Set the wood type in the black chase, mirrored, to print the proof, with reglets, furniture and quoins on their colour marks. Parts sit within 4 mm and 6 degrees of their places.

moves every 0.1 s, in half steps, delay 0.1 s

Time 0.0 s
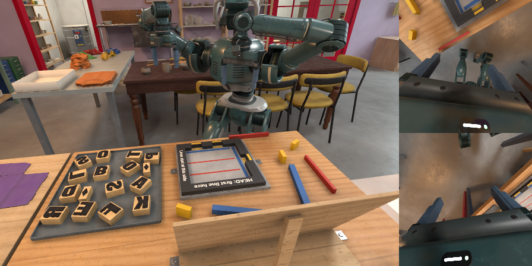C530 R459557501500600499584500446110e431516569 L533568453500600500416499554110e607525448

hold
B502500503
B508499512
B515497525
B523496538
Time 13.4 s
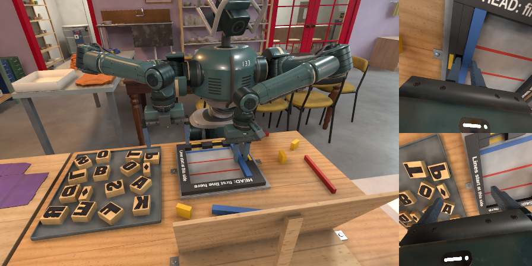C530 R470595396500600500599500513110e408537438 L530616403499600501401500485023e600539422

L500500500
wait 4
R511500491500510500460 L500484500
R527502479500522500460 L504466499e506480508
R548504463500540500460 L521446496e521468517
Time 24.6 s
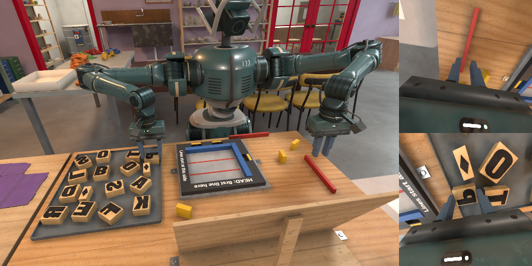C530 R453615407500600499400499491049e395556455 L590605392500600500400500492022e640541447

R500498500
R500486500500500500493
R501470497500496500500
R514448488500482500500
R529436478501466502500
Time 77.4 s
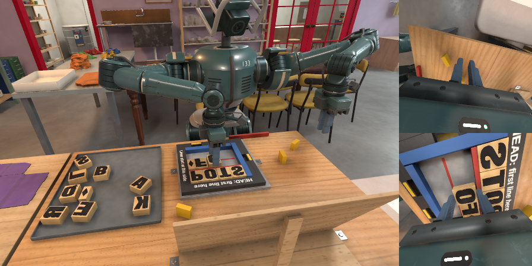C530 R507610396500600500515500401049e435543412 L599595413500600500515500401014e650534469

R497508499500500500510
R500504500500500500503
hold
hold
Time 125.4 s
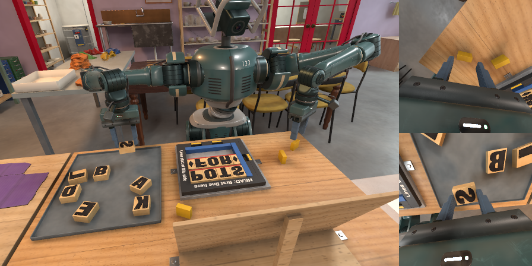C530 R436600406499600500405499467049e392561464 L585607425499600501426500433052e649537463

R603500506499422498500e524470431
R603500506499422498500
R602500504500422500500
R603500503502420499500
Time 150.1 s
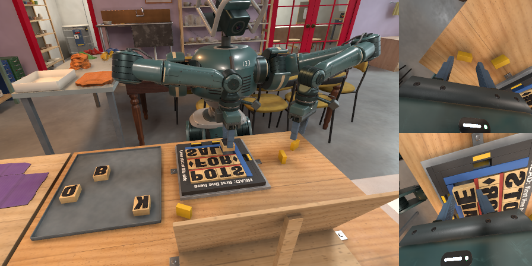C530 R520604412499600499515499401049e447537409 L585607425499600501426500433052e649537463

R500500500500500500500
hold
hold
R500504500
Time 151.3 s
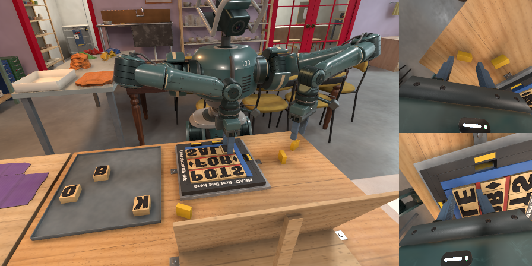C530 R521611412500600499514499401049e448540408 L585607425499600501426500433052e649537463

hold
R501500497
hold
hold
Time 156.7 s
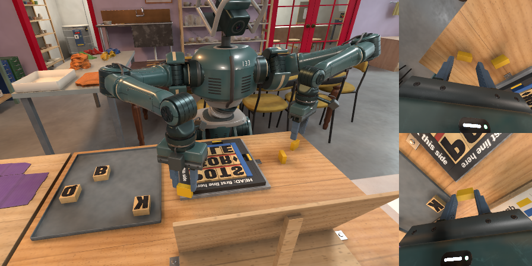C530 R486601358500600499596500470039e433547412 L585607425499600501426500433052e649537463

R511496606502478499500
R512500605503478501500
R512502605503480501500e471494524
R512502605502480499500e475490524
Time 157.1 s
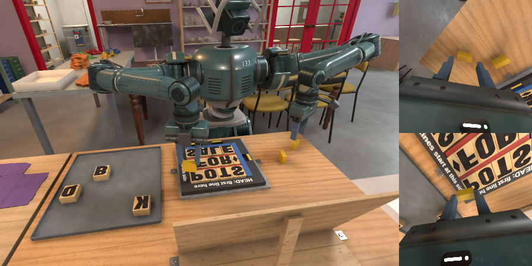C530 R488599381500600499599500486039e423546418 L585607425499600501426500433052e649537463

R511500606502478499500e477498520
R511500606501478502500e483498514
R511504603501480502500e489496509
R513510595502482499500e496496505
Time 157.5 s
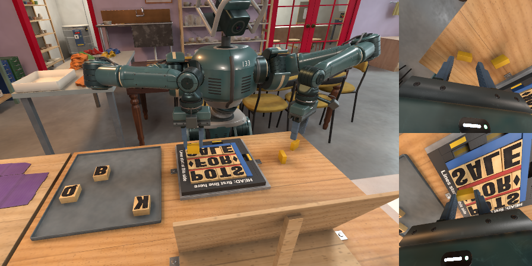C530 R490599400500600499600500500039e418545423 L585607425499600501426500433052e649537463

R509516583502484499500
R505518554502490499500
R503520527502494499500
R502514511
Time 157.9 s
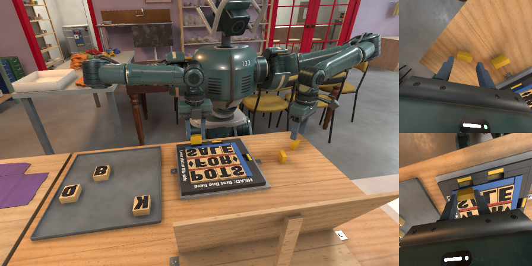C530 R492602419500600498599501513039e418545423 L585607425499600501426500433052e649537463

hold
hold
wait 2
R501504497
R499512498501502502500
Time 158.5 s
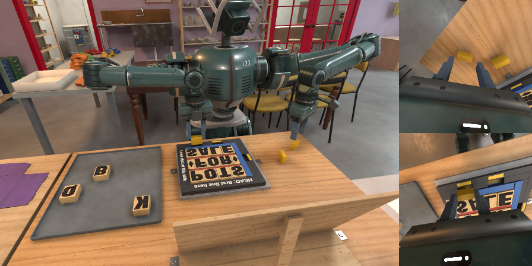C530 R493604422500600499599500514039e418546423 L585607425499600501426500433052e649537463

R500520500
R501526502500500500500
R501530502
R500532500
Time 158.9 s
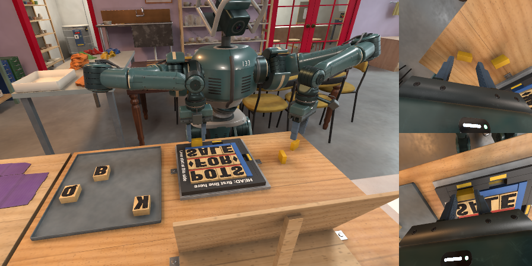C530 R493608421499600499599501514039e418547422 L585607425499600501426500433052e649537463

R500534500
R498532501
hold
hold
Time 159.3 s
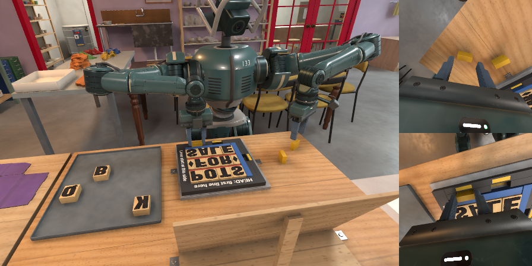C530 R493611421500600498599501514039e418549421 L585607425499600501426500433052e649537463

R499518503
hold
R499516503503500501510
R498510501503500501505
R500492500
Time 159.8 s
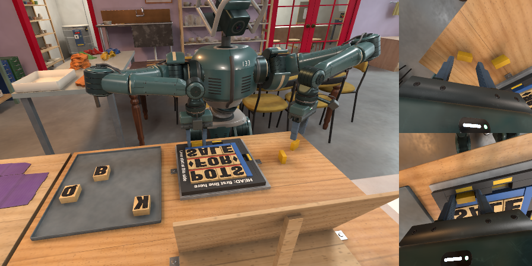C530 R493613422499600499599501514048e418550421 L585607425499600501426500433052e649537463

R500488500
R502492499
R501490497
R500482500e501482504
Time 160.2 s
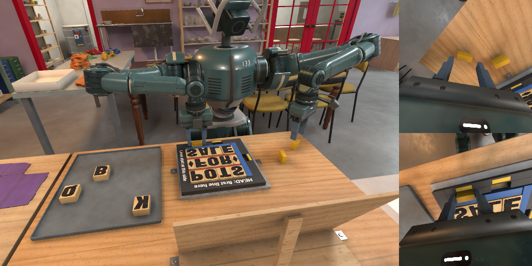C530 R493611422499600499599501514044e418550421 L585607425499600501426500433052e649537463

R500478500
R500480500500498500500
hold
hold
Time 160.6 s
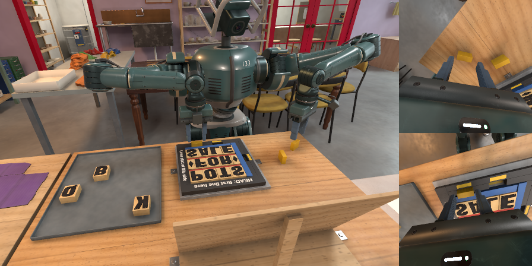C530 R493607422499600499599501514044e418547422 L585607425499600501426500433052e649537463

R500500500
R500500500500500500476
hold
hold
hold
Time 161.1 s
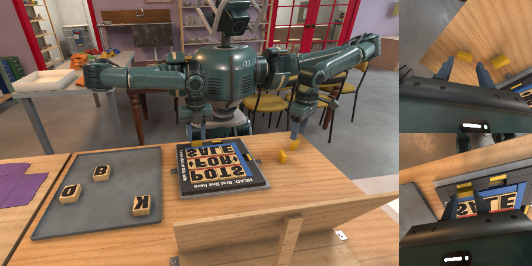C530 R493607422499600499599501515031e418546422 L585607425499600501426500433052e649537463

hold
hold
R500504500
R500512500
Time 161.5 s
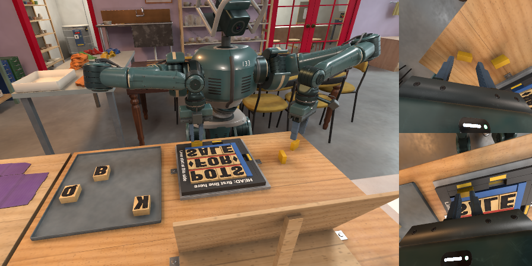C530 R493607422499600499599501515020e418546422 L585607425499600501426500433052e649537463

R500518500
R500520500
R500522500
R500526500
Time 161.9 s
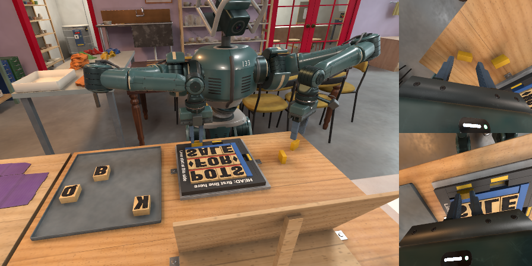C530 R493609422499600499599501515020e418548422 L585607425499600500426500433052e649537463

R501528497
R501530497
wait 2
L499512496
L501526497
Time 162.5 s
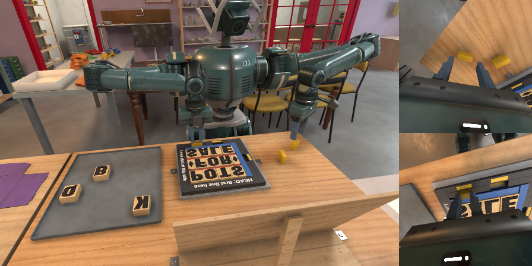C530 R493609422500600499599501515020e418548422 L585607426499600500426500433052e649537463

L499534498
L499532498500502500500e497504492
L501524497
L501514497
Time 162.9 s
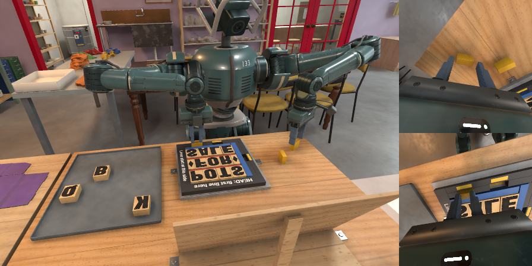C530 R493609422500600499599501515020e418548422 L585613426499600500426500433052e648539461

hold
L499502498
L501502497502500499479
hold
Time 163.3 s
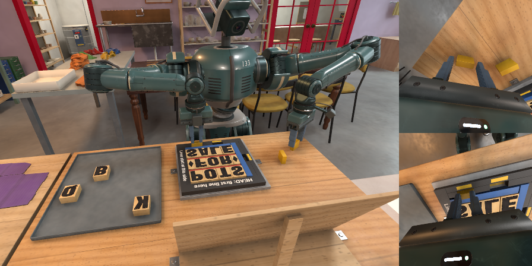C530 R493609422500600499599501515020e418548422 L585615426499600500426499433052e648539461

L501500497
hold
R501528497 L499498498
R501516497 L499486498
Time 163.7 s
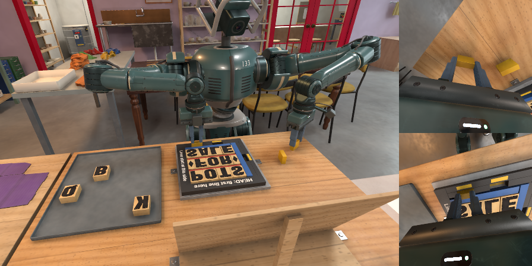C530 R493609422500600499599501515020e418548422 L585615426499600501425500433039e648539460

R499500496 L496468498
R492470488 L479446497500504500500
R483442478 L458434499500510500500
R466442460 L429450502500518500500e454452456
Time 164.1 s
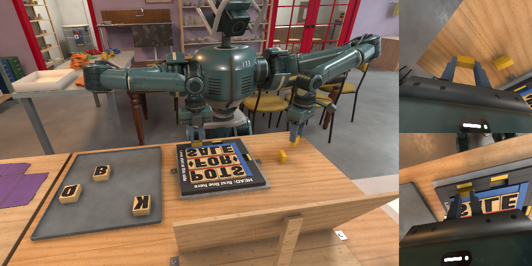C530 R493608421499600500599501515020e417547423 L584610426499600501425500433039e647537461

R448458441 L406474500500522500500e434452433
R439476430 L395490501500524500500e421462425
R438488428 L393498502499524503500e415474427
R445494436 L395502501499524503500e412480433
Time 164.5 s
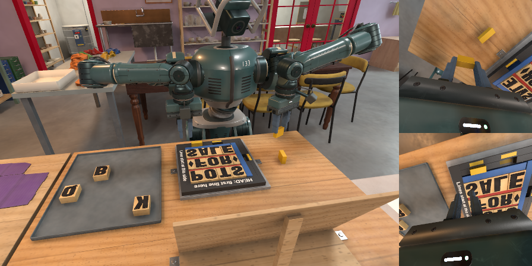C530 R482596409500600500599500515020e410547430 L565600426500600501416501446039e634527448

R453496445 L395502501499524503500e406486438
R466498460 L395502501501524502500e404492446
R479498476 L395500501501524502500
R491500489 L396502502498524501500
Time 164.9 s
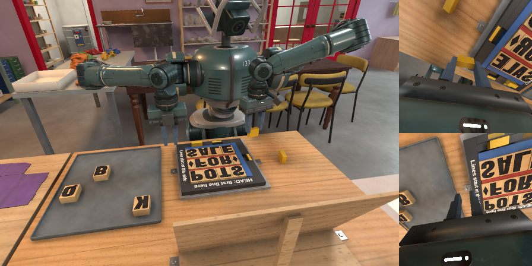C530 R472595397500600500599500515020e407549434 L542601426500600501407500462039e613523435

R498500497 L398502503498524501500
L406508503501522502500
L419516501501518502500e422512480
L447520499498512501500
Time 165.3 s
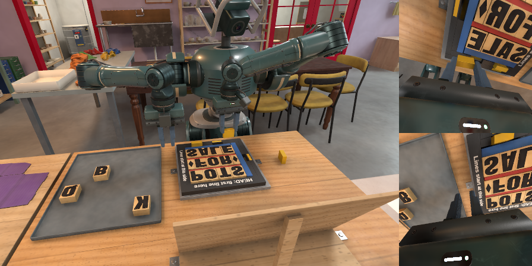C530 R470595396499600500599501515020e406549434 L520601426500600501402500479039e592525427

L476520499498506501500
L493514500
hold
hold
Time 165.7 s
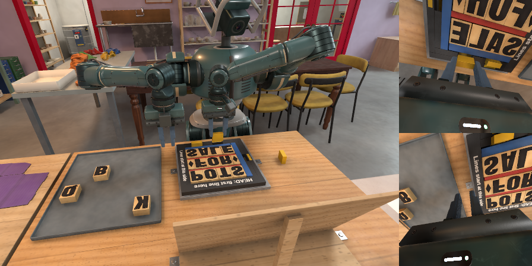C530 R470595396499600500599501515020e406549434 L513605426500600501401500485039e584527425

hold
L503506501
L503512501502502499500
L501520502
L501528502
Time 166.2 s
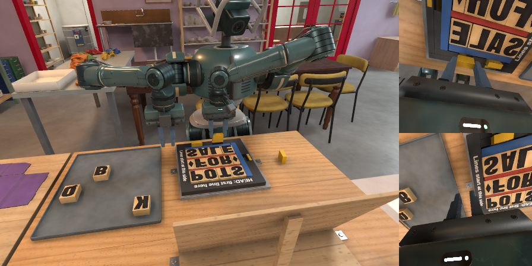C530 R470595396499600500599501515020e406549434 L513606426499600501401499485039e584528424

L500532500
L500530500
L499534503500500500500
L501536502
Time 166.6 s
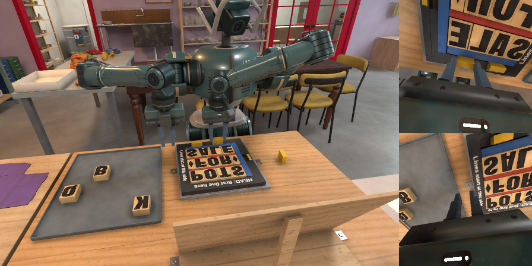C530 R470595396499600500599501515020e406549434 L513611426500600501401500486039e584530423

L501530502
hold
hold
L501510502502500499510
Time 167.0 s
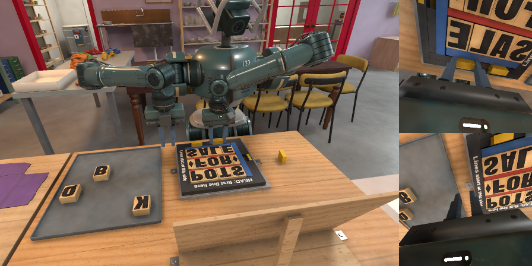C530 R470595396499600500599501515020e406549434 L513613426499600500401499486039e583531423

L501502502502500499505
L498496501
L498494501
L500488500
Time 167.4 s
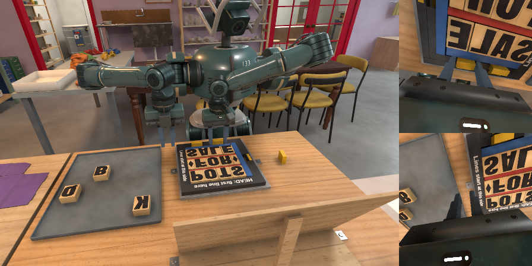C530 R470595396499600500599501515020e406549434 L513613427500600501401500486044e583531423

L502480499
R500500500 L500478500
L500480500
L500488500
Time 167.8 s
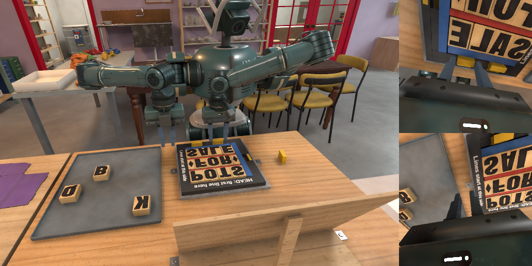C530 R470595396499600500599501515020e406549434 L513610427500600501401500486044e584529423

hold
hold
L500500500500498500476
hold
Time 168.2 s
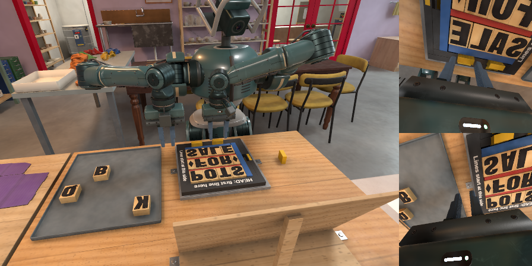C530 R470595396499600500599501515020e406549434 L513608427500600501401500486044e584529424

hold
hold
hold
hold
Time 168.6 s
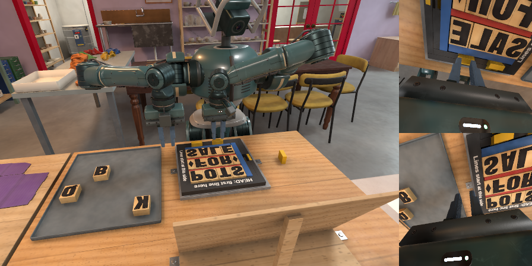C530 R470595396499600500599501515020e406549434 L513608427500600501401500485020e584529424

L500502500
L500510500
L500516500
L500520500e494502499
L498520501
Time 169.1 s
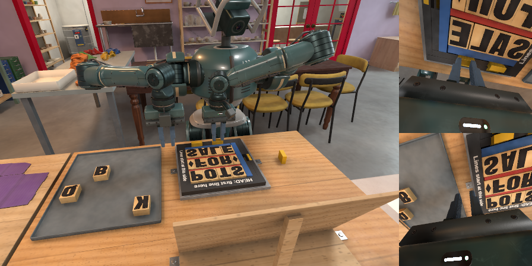C530 R470595396499600500599501515020e406549434 L513610426500600501401500485020e584530423

L499526503
L499530503
hold
hold
L501514502
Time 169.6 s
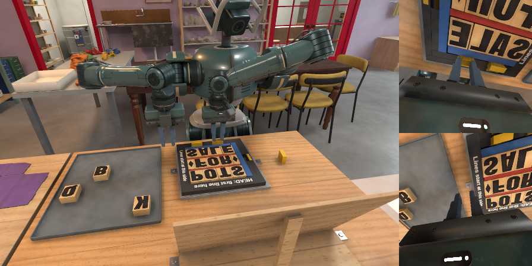C530 R470595396499600500599501515020e406549434 L513610426500600500401500485020e583529424

L504494502
L523462502
R503498501499502498532 L544432502498500501540
R518500502500508500500 L575442501498500501540
